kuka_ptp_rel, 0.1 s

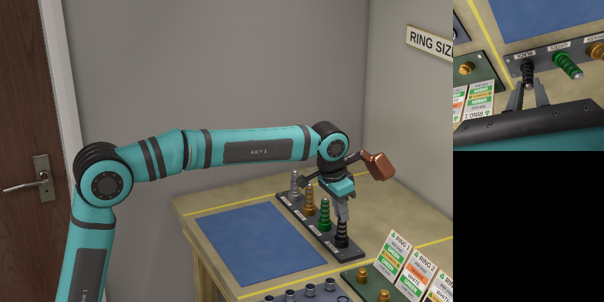R joints 1 10 87 1 70 -3, 813 -5 106, 21 1 -98, -3 100 0, 21. Camera 71 -1310 999, 29 86 -43, 94 -34 -4

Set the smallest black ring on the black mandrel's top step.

PTP_REL {A1 0.02, A2 -0.01, A3 0.04, A4 0.09, A5 -0.07, A6 -0.06}
GRIP(60.1)
